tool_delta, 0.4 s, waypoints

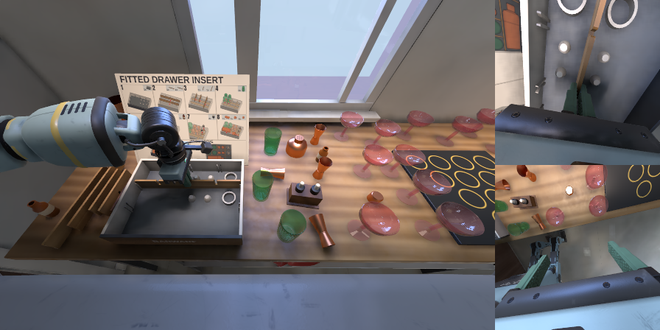R 413 119 87, 0 100 0, 100 0 0, 110. L -187 438 278, 0 100 0, -1 0 -100, 5. Base. Head 0 52. Camera 494, 0 79 62, 100 0 0

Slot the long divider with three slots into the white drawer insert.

R500500500500500500500 L500500511500500500495 B499500500
